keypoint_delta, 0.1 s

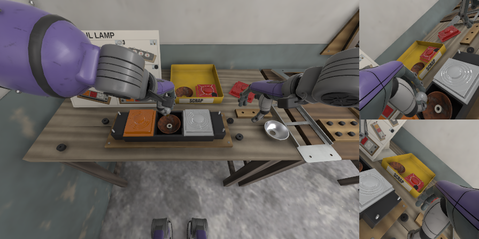R 225 321 267, 0 100 0, -23 0 97, 52, tips 15 13 124, 24 80 125, 7 80 126, -10 40 66. L -43 323 274, 0 100 0, -36 0 -93, 15, tips 15 -33 124, 25 -62 125, 5 -63 124, -10 -42 56. Base. Head 0 54. Camera 439, 0 81 58, 100 0 0

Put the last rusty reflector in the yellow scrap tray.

R464503501506500498494500504t500499500i500500500m500501500r500500500 L464500499505500513493500487t504469486i496517493m500514494r500501500 B500500500 E500499
